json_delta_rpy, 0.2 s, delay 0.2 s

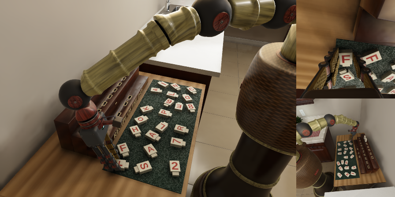R 417 641 32, -29 -17 -94, 51 -86 0, 33. Camera 76 970 645, 45 -67 -60, -81 -59 5

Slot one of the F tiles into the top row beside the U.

{"arm": {"position": {"x": 9.6, "y": -9.0, "z": 21.7}, "rotation": {"roll": 2.6, "pitch": -5.4, "yaw": 1.8}, "grip": 0.19}}
